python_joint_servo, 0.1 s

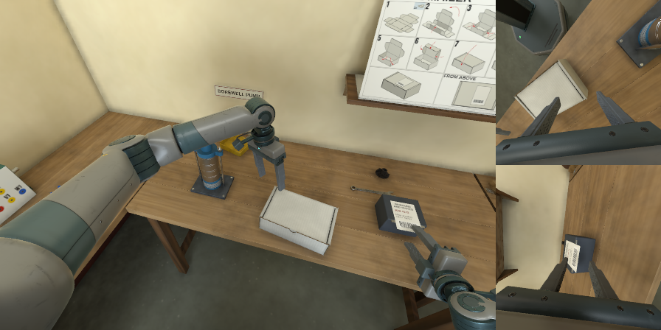R joints 51 75 -108 124 -34 -62 29, 529 -444 88, 89 -10 -44, -44 5 -90, 52. L joints 69 17 -72 81 76 -88 16, 652 4 146, -5 -20 -98, 69 70 -18, 90. Torso joints 780. Base. Camera 136 9 727, 70 10 -71, 15 -99 0
right.servo_j([0.889, 1.316, -1.881, 2.166, -0.596, -1.077, 0.503])
right.gripper.move(0.052)
left.servo_j([1.198, 0.290, -1.262, 1.410, 1.328, -1.542, 0.280])
left.gripper.move(0.090)
torso.move(0.780)
base.move(0.000, 0.000, 0.000)

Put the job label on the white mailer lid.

right.servo_j([0.914, 1.299, -1.860, 2.119, -0.559, -1.027, 0.492])
left.servo_j([1.198, 0.289, -1.262, 1.408, 1.328, -1.541, 0.278])
